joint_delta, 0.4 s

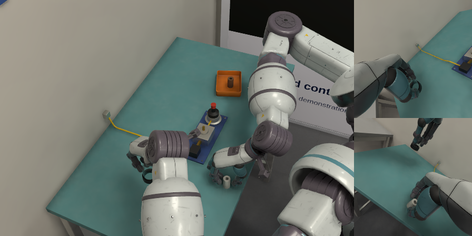R joints 134 -1 -91 130 59 -92 102, 398 264 40, 0 0 -100, 86 50 0, 30, tips 21 33 153, 30 83 155, 5 84 154. L joints 5 78 60 134 78 -88 38, 527 462 157, 0 0 -100, -100 -10 0, 31, tips 22 -34 153, 30 -84 154, 6 -86 154. Torso joints 282. Camera -91 822 1133, 54 -42 -73, -65 -75 -5

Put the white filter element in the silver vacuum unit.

R500500500500499500501483t500507500i500490500m500492500 L500500500500500500500485t501478494i499512497m500509497
